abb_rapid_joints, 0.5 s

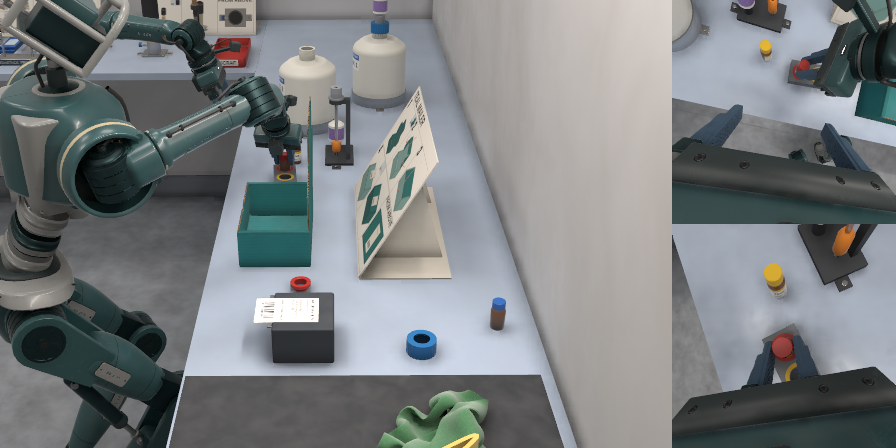R joints 105 -1 -123 70 -72 37 18, 571 101 55, 32 37 -87, 75 -66 0, 26. L joints 116 57 -105 115 -86 68 29, 475 196 174, 36 -22 -91, -50 -87 1, 110. Torso joints 286. Base. Camera -345 -1696 978, 45 75 -48, 86 -51 0
T_ROB_R: MoveAbsJ [105.2,-0.8,-123.4,70.5,-71.6,36.8,18.1], vmax, fine, tool0;
T_ROB_R: g_MoveTo 26.1;
T_ROB_L: MoveAbsJ [115.5,57.5,-105.1,115.5,-86.2,67.8,28.7], vmax, fine, tool0;
T_ROB_L: g_MoveTo 110.0;
Set_torso [286.5];
Set_base [0.0,0.0,0.0];

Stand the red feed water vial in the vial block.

T_ROB_R: MoveAbsJ [104.7,-1.0,-123.7,70.3,-71.9,36.4,18.3], vmax, fine, tool0;
T_ROB_R: g_MoveTo 42.1;
Set_base [0.0,0.2,0.0];
